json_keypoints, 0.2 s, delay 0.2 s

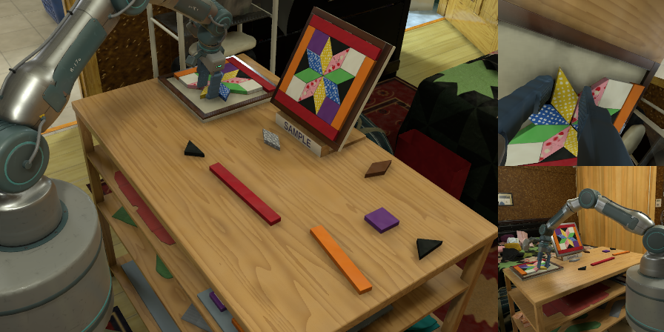R 726 181 39, 8 29 -95, 25 92 30, 43. Base. Camera -279 -870 840, 60 52 -61, 66 -75 2
{"arm": {"points": [715.9, 146.0, 153.7, 718.2, 152.1, 29.9, 733.5, 209.7, 48.8]}, "base": [0.0, 0.0, 0.000]}

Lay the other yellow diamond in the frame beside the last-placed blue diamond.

{"arm": {"points": [715.9, 146.3, 160.1, 718.3, 152.5, 36.2, 733.6, 210.1, 55.2]}}
